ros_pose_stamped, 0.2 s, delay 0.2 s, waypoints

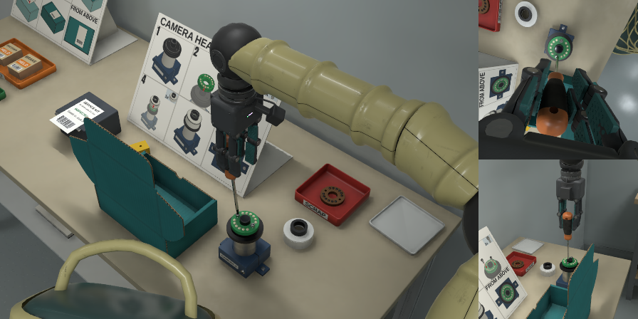R 599 219 1072, 0 0 -100, -99 14 0, 32. Camera -58 -207 1832, 60 39 -70, 54 -84 1
pose: {position: {x: 0.5989, y: 0.2194, z: 1.0721}, orientation: {x: 0.654, y: -0.756, z: 0.000, w: 0.001}}
gripper: {position: 0.0318}

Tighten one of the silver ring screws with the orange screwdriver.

pose: {position: {x: 0.5989, y: 0.2191, z: 1.0714}, orientation: {x: 0.923, y: -0.385, z: -0.003, w: 0.003}}
gripper: {position: 0.0225}
